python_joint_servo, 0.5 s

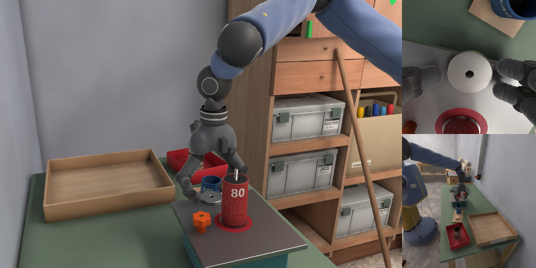R joints 129 23 -122 103 -68 31 -48, 752 -85 924, 0 0 -100, -82 -57 0, 58, tips 0 -41 166, 15 39 167, -15 39 167. Torso joints 467. Camera 727 656 1338, 7 -94 -34, -100 -8 2
arm.servo_j([2.253, 0.404, -2.125, 1.801, -1.178, 0.544, -0.845])
arm.gripper.move(0.058)
arm.move_thumb(0.000, -0.041, 0.166)
arm.move_index(0.015, 0.039, 0.167)
arm.move_middle(-0.015, 0.039, 0.167)
torso.move(0.467)

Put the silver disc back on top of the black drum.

arm.servo_j([2.248, 0.404, -2.125, 1.801, -1.177, 0.539, -0.845])
arm.move_thumb(0.000, -0.040, 0.165)
arm.move_index(0.015, 0.040, 0.167)
